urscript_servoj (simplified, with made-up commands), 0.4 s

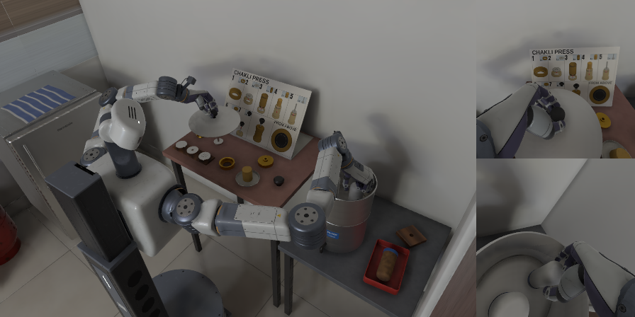R joints 113 74 -108 91 60 -89 82, 541 -566 283, -1 1 -100, 39 -92 -1, 38, tips 15 11 124, 15 83 125, 7 44 73, -10 40 65, -21 39 58. L joints 100 40 -69 119 70 -85 104, 517 48 432, 14 -53 -84, -97 -26 0, 25, tips 15 -26 125, 20 -66 125, 4 -65 126, -13 -58 120, -28 -62 110. Torso joints 517. Base. Camera -380 -789 1210, 59 48 -65, 57 -82 -8
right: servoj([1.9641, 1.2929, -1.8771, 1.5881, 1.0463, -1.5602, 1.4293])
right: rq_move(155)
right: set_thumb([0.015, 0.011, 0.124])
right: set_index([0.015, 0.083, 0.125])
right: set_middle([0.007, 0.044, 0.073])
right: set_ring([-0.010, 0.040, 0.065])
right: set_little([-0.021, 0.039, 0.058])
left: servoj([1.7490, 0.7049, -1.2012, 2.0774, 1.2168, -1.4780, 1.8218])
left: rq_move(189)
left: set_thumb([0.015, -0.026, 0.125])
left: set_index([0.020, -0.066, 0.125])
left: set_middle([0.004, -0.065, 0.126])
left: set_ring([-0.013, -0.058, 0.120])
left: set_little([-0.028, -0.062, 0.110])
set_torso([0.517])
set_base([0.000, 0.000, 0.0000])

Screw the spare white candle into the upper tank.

right: servoj([1.9359, 1.4748, -1.7862, 1.5871, 1.3272, -1.1403, 0.4785])
right: set_ring([-0.010, 0.040, 0.066])
right: set_little([-0.021, 0.039, 0.059])
left: servoj([1.7504, 0.7044, -1.2006, 2.0770, 1.2176, -1.4796, 1.8218])
left: rq_move(228)
left: set_thumb([0.019, -0.051, 0.116])
left: set_index([0.020, -0.049, 0.119])
left: set_middle([0.005, -0.057, 0.122])
left: set_ring([-0.013, -0.059, 0.121])
set_base([0.000, 0.000, -0.0002])
